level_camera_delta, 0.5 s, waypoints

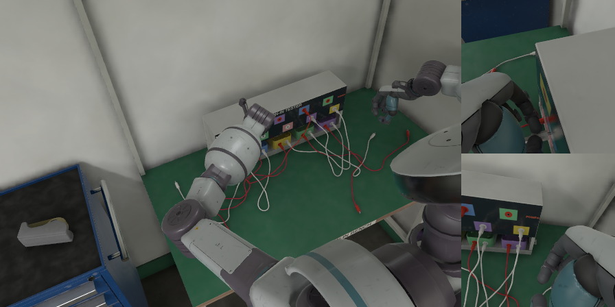R 457 975 1049, -28 94 -19, -11 16 98, 7, tips 24 39 133, 26 78 135, 9 55 93. L -45 1069 1013, 16 85 51, 80 -41 43, 0, tips 23 -46 133, 30 -69 136, 9 -56 79. Base. Camera 1190, -6 73 68, 100 8 0

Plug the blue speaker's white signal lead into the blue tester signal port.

R500501501500500500501t500500500i500500500m500500500 L495498512500500500501t504485492i501516489m500500500 B500500500
